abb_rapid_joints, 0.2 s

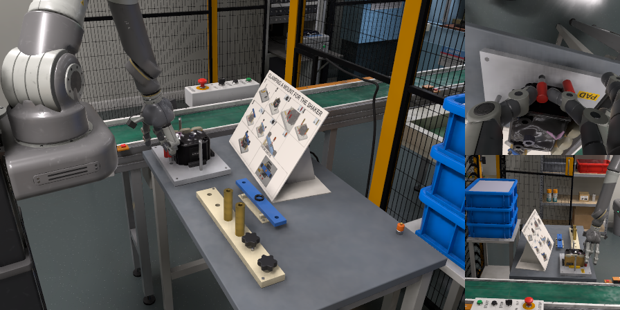R joints -53 39 -8 126 -34 7 -19, 410 311 879, 22 3 -97, -12 99 0, 12, tips 0 -19 175, 30 94 176, 0 16 178, -30 103 173. Torso joints 855. Camera -8 -848 1489, 44 77 -46, 87 -49 1
MoveAbsJ [-53.4,39.1,-7.7,125.6,-34.2,7.5,-19.0], vmax, fine, tool0;
g_MoveTo 12.4;
Set_thumb [0.0,-19.4,175.3];
Set_index [30.3,94.4,176.3];
Set_middle [0.0,16.2,177.5];
Set_ring [-30.3,102.9,173.5];
Set_torso [854.6];

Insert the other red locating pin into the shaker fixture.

MoveAbsJ [-53.8,39.8,-8.6,126.0,-33.8,5.1,-18.2], vmax, fine, tool0;
g_MoveTo 0.0;
Set_thumb [0.0,-10.5,172.3];
Set_index [30.3,94.9,176.2];
Set_middle [0.0,4.2,172.5];
Set_ring [-30.3,108.5,169.9];
